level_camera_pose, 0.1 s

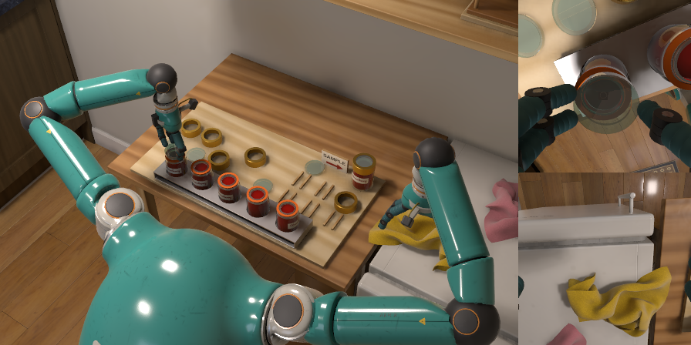R 283 1147 879, 0 100 1, -83 -1 56, 126, tips 0 -75 146, 12 74 147, -12 74 147. L -273 1260 1271, -1 100 2, 51 2 -86, 47, tips 0 35 146, 12 -30 146, -12 -29 146. Base. Camera 1383, -3 73 68, 100 4 0
R571787470500600501417499556126t500500500i500500500m500500500 L432815568499600502551502414047t500500500i500500500m500500500 B500500500

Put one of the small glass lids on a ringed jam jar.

L431815568499600502551502414033t500496500i500502499m500503500
